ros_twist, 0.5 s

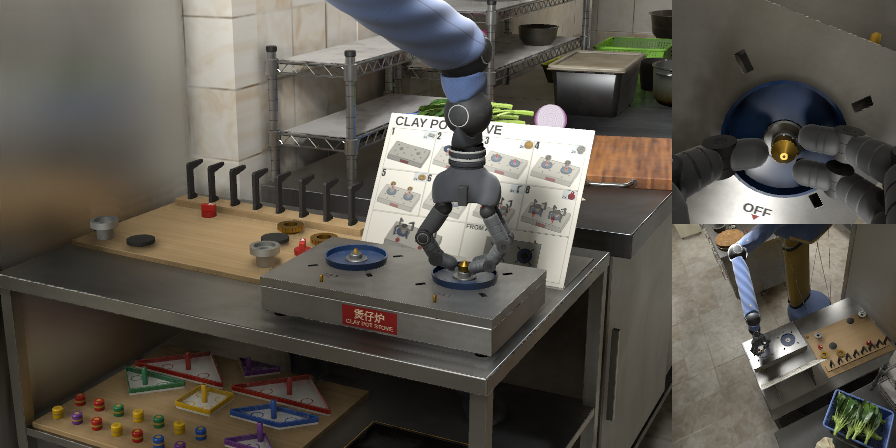R 312 -1054 870, 0 0 -100, -20 -98 0, 21, tips 0 -24 159, 15 21 161, -15 18 160. Base. Camera -1323 -909 1450, 96 4 -29, 4 -100 -2

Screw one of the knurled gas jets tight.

twist: {linear: {x: -0.001, y: 0.000, z: 0.000}, angular: {x: 0.00, y: 0.00, z: 0.75}}
gripper: {position: 0.020}
thumb: {thumb_x: 0.000, thumb_y: 0.006, thumb_z: -0.003}
index: {index_x: 0.000, index_y: 0.000, index_z: 0.000}
middle: {middle_x: 0.000, middle_y: -0.005, middle_z: 0.000}
cmd_vel: {linear: {x: 0.000, y: 0.000}, angular: {z: 0.000}}
